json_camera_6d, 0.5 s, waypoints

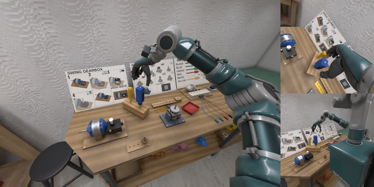R 3 -67 479, -4 79 61, -75 -43 51, 71, tips 14 4 124, 21 89 125, 4 89 126, -12 90 122, -27 88 109. Base. Head -9 36. Camera 1363, 0 -81 -59
{"arm": {"position": [0.003, -0.067, 0.479], "rotation": [-0.662, 0.440, -0.607, -0.749, -0.426, 0.507], "gripper": 0.071, "thumb": [0.014, 0.004, 0.124], "index": [0.021, 0.089, 0.125], "middle": [0.004, 0.089, 0.126], "ring": [-0.012, 0.090, 0.122], "little": [-0.027, 0.088, 0.109]}, "base": [0.000, 0.000, 0.000], "head": [-0.157, 0.628]}

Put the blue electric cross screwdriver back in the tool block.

{"arm": {"position": [0.004, -0.063, 0.469], "rotation": [-0.661, 0.438, -0.609, -0.749, -0.423, 0.509], "gripper": 0.071, "thumb": [0.015, 0.004, 0.124], "index": [0.021, 0.090, 0.125], "middle": [0.004, 0.089, 0.126], "ring": [-0.013, 0.089, 0.122], "little": [-0.028, 0.092, 0.108]}, "base": [0.000, 0.000, 0.000], "head": [-0.157, 0.628]}
